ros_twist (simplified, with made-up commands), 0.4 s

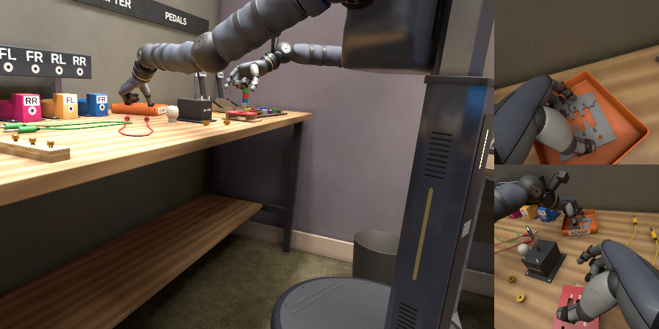R 554 33 865, -32 62 -72, 88 47 2, 53, tips 15 1 124, 15 93 125, 6 44 74, -10 40 66, -21 39 60. L 795 269 773, 21 -40 -89, -88 -47 0, 48, tips 16 -4 125, 15 -91 126, 6 -44 67, -10 -41 59, -21 -40 53. Base. Camera -369 846 882, 71 -67 -22, -67 -74 7

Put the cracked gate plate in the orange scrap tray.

right_twist: {linear: {x: -0.021, y: -0.023, z: -0.086}, angular: {x: -0.51, y: -0.29, z: 0.22}}
right_gripper: {position: 0.053}
right_thumb: {thumb_x: 0.000, thumb_y: 0.000, thumb_z: 0.000}
right_index: {index_x: 0.000, index_y: 0.000, index_z: 0.000}
right_middle: {middle_x: 0.000, middle_y: 0.000, middle_z: 0.000}
right_ring: {ring_x: 0.000, ring_y: 0.000, ring_z: 0.000}
right_little: {little_x: 0.000, little_y: 0.000, little_z: 0.000}
left_twist: {linear: {x: -0.001, y: -0.001, z: 0.049}, angular: {x: 0.00, y: 0.00, z: 0.00}}
left_gripper: {position: 0.066}
left_thumb: {thumb_x: -0.001, thumb_y: 0.021, thumb_z: -0.003}
left_index: {index_x: 0.001, index_y: -0.016, index_z: -0.002}
left_middle: {middle_x: 0.000, middle_y: 0.000, middle_z: 0.011}
left_ring: {ring_x: 0.000, ring_y: 0.004, ring_z: 0.010}
left_little: {little_x: 0.000, little_y: 0.002, little_z: 0.009}
cmd_vel: {linear: {x: 0.000, y: 0.000}, angular: {z: 0.000}}
